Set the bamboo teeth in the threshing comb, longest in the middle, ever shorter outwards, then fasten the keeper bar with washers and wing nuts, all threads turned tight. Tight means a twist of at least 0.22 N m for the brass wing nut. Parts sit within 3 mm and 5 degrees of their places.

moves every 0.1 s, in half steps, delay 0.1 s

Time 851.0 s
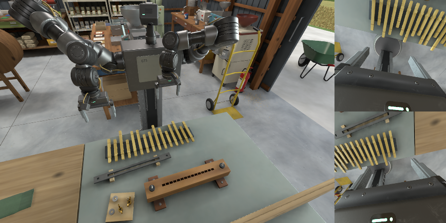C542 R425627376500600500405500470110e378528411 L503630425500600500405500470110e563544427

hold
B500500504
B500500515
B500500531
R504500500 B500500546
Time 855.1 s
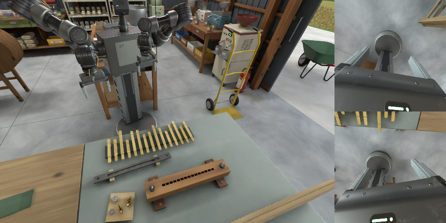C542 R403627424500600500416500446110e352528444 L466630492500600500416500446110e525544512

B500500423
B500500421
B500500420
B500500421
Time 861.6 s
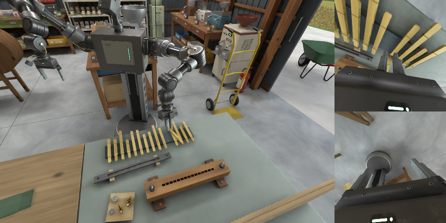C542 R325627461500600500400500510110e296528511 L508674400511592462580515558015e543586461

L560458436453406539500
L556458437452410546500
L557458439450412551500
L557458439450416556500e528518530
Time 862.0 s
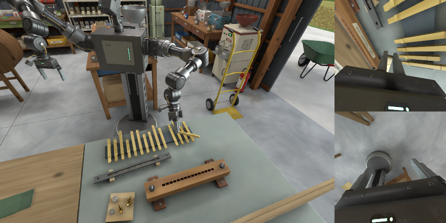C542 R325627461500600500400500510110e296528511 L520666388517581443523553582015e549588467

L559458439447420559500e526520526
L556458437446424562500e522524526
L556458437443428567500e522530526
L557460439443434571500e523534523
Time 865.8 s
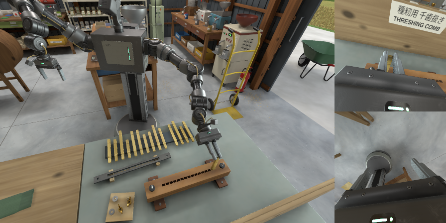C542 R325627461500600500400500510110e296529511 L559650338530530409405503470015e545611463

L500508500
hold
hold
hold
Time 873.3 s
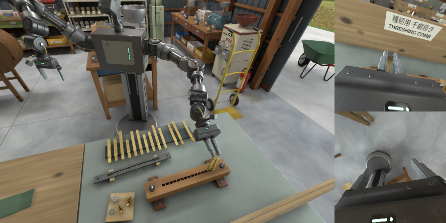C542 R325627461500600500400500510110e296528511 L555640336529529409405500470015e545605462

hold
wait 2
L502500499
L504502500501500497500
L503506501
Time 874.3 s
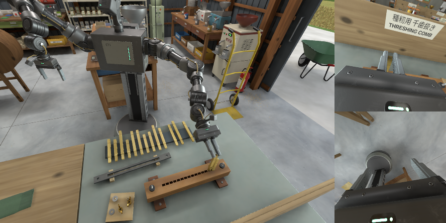C542 R325627461500600500400500510110e296528511 L556642336529529409405501470015e544606461

L498512501
L500512500
L500512500
L500512500
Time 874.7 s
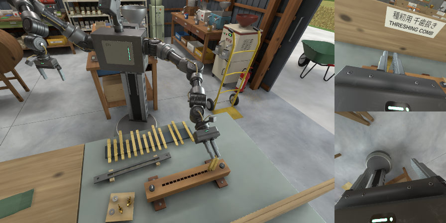C542 R325627461500600500400500510110e296528511 L555644336529530409405501470015e544608461

L500512500
L500512500
L500512500
L500512500
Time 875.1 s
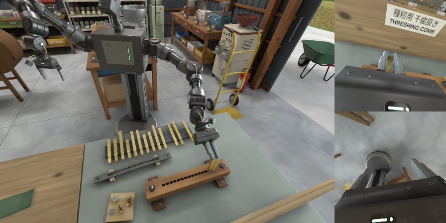C542 R325627461500600500400500510110e296528511 L555647336529530409405501470015e543609461

L500512500
hold
hold
hold
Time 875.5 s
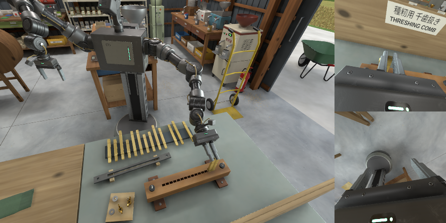C542 R325627461500600500400500510110e296528511 L555649336529530409405501470015e543610461

L500500500499500498511
hold
hold
L500500500
L499500503
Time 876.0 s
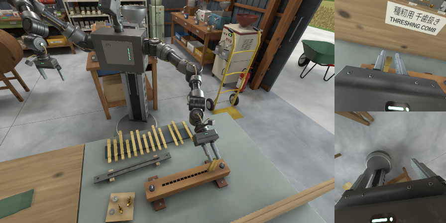C542 R325627461500600500400500510110e296528511 L555649336529529409405502470026e543610461

L494498516
L485498532502500499500
L464504554509504490500
L441512570518510475500e541474537
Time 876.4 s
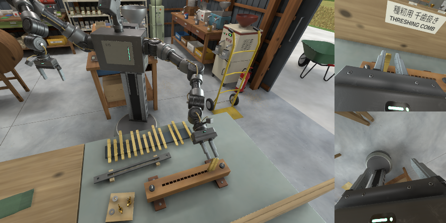C542 R325627461500600500400500510110e296528511 L553649340529530409405503470026e546610463

L422522574535522453500e530460526
L415528572550532433500
L415530566556542422500
L419532564559550419500
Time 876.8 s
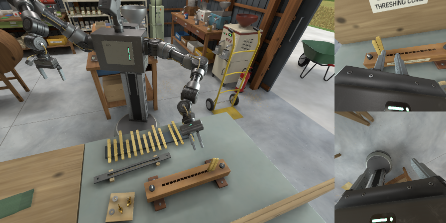C542 R325627461500600500400500510110e296528511 L539653354527542414409540491026e551603468

L420530564559556423500
L420528564558558426500e469452467
L420530564557564429500e463452463
L420530562556568431500e455454460
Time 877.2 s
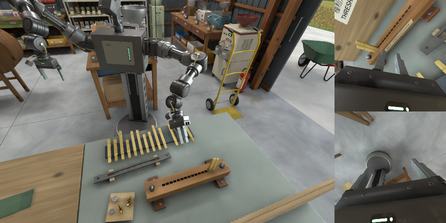C542 R325627461500600500400500510110e296529511 L523659367523561424447573542026e549596465

L420530564555572436500
L420530564555576440500
L420530564553580445500
L420530564552584448500
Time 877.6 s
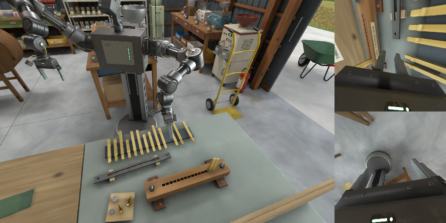C542 R325627461500600500400500510110e296528511 L507665379518577439509561579026e540588458

L420530564550588453500e445470467
L419530564548590458500e446472470
L419530566544592464500e447478472
L419532566542592470500
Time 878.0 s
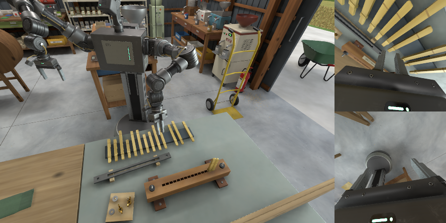C542 R325627461500600500400500510110e296528511 L491671392513589457569523568026e530582452

L421538565534574477500
L424544562522552486500
L445544545513528495500
L469536524
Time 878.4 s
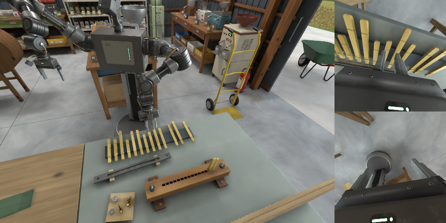C542 R325627461500600500400500510110e296528511 L476679405509595471595500532026e519582446

L490522508
hold
hold
hold
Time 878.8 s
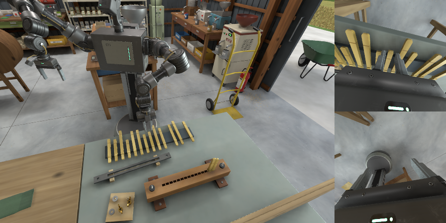C542 R325627461500600500400500510110e296528511 L474683406509596472596500530026e517585445

hold
L500484500
L501474502
L501490502
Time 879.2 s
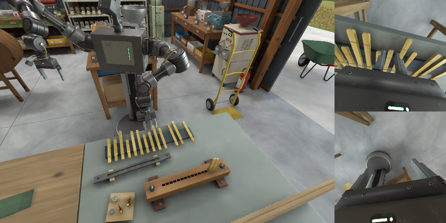C542 R325627461500600500400500510110e296528511 L474681406509596472595500530026e517585445

L501518502
L501524502
L500512500
hold
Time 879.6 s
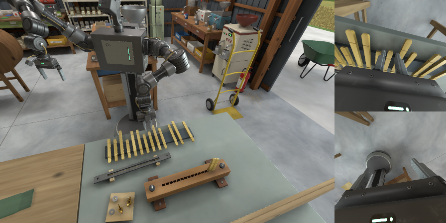C542 R325627461500600500400500510110e296528511 L474683407509596472595500530026e517585445

hold
hold
hold
L501504497
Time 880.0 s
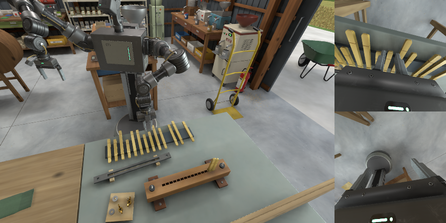C542 R325627461500600500400500510110e296528511 L474683407509596472595500530026e517585445

L500510496
L500522496e494510496
L499530498e491514495
L500528500
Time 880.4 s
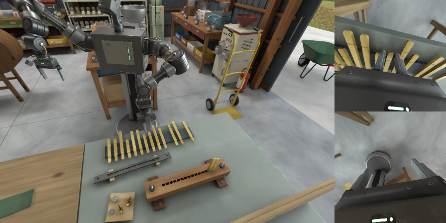C542 R325627461500600500400500510110e296528511 L474686406509596472595500530026e517587444

L500518500500500500474
L500508500
hold
hold
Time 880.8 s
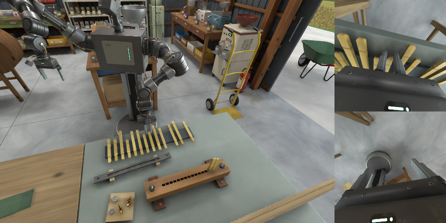C542 R325627461500600500400500510110e296528511 L474689406509596472595500530019e516589444

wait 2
L500496500
L502482499
L506464498498498501500
L525442481493482503500
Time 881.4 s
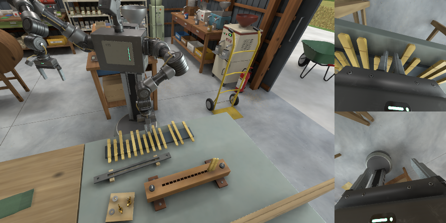C542 R325627461500600500400500510110e296528511 L474688406509596472595500530015e516588444

L547428461484462509500
L567430444471434519500
L577440435461412527500e554486530
L582448431455402536500e554498530
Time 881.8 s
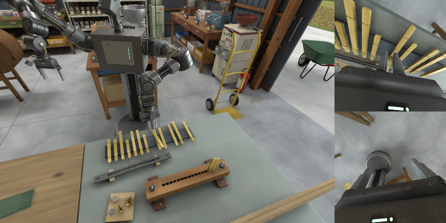C542 R325627461500600500400500510110e296528511 L482675399510593464585510551015e523583448

L578450433452404540500e552504530
L577452435450408547500e552512530
L577450435448410552500
L579448435446414557500
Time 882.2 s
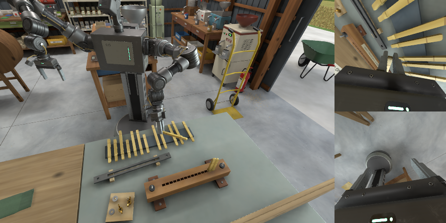C542 R325627461500600500400500510110e296528511 L498666386517582445531548582015e533583454

L581450434445418560500
L579450435445424566500
L577450435442428570500
L579448435440432575500e543532536
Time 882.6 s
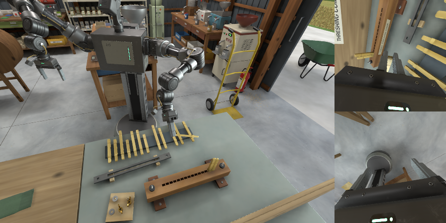C542 R325627461500600500400500510110e296528511 L513656373522567429463573557015e543588461

L577448435439438577500e537532532
L577448435438444580500e532536530
L577448435439452582500e526538526
L584444430442460579500e518534516
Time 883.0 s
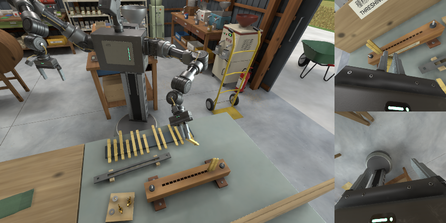C542 R325627461500600500400500510110e296529511 L528646360527547416414551502015e550595467

L585444423449468569500e502528499
L579454413467480544500e478514472
L562470409484492520500
L535492427495500504500
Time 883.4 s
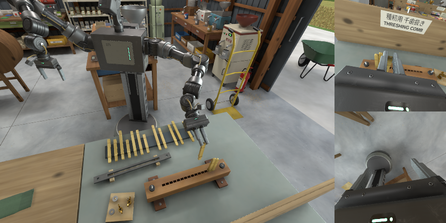C542 R325627462500600500400500510110e296528511 L546636345529531410405503470015e550600467

L513510453
L500520480
L497516493
L500510500
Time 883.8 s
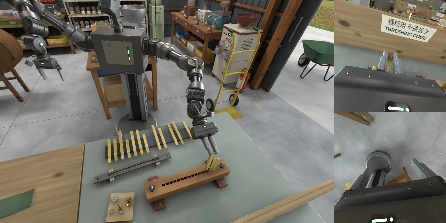C542 R325627461500600500400500510110e296528511 L551636335529530409405501470015e543602460

hold
hold
hold
hold
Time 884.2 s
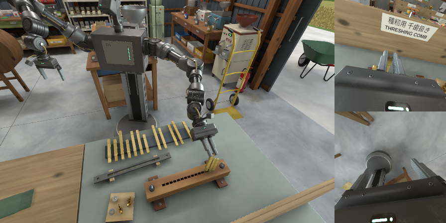C542 R325627461500600500400500510110e296528511 L551637335529530409405501470015e543603460

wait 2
L502500499
L504502498
L504504500
L503508501
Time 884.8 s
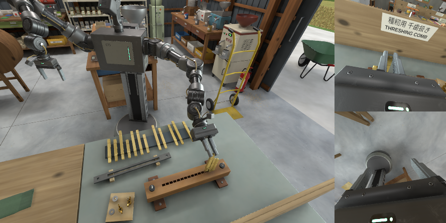C542 R325627461500600500400500510110e296528511 L551638335529530409405501470015e543603460

L500510500
L500512500
L500512500
L500512500
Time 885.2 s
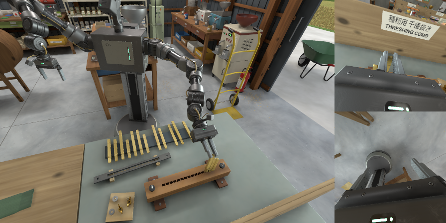C542 R325627461500600500400500510110e296528511 L552640335529530409405501470015e542604460

L500512500
L500512500
L500512500
L498512501
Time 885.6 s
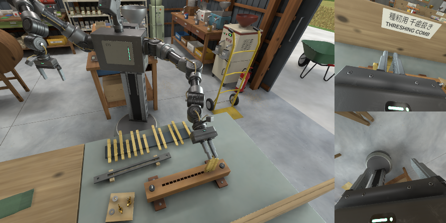C542 R325627461500600500400500510110e296528511 L552642334529530409405501470015e542606459

L500512500
L500512500
L500512500
L501510502
